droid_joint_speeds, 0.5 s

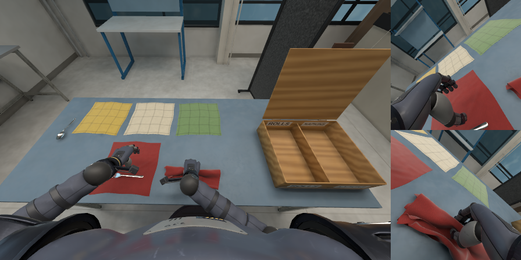R joints -2 5 -57 106 -31 -80 58, 345 33 27, 2 0 -100, 100 -1 2, 5, tips 16 40 122, 21 58 124, 4 60 124, -13 58 122, -28 60 110. L joints -24 59 -13 132 8 -54 55, 376 295 113, 10 0 -99, -99 1 -10, 63, tips 15 -8 124, 21 -86 125, 4 -86 125, -12 -86 122, -27 -87 110. Torso joints 833. Base. Head 0 54. Camera 123 0 715, 58 0 -81, 0 -100 0

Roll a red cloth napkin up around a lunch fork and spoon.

[0.01, -0.02, 0.02, 0.08, 0.02, -0.08, -0.07, 1.00, 0.000, 0.007, 0.000, -0.001, -0.006, 0.000, 0.000, -0.007, 0.000, 0.000, -0.006, 0.001, 0.000, -0.007, 0.000, 0.00, 0.00, 0.00, 0.00, 0.00, 0.00, 0.00, 0.34, 0.000, 0.000, 0.000, 0.000, 0.000, 0.000, 0.000, 0.000, 0.000, 0.000, 0.000, 0.000, 0.000, 0.000, 0.000, 0.000, 0.000, 0.000, 0.000, 0.00, 0.00]
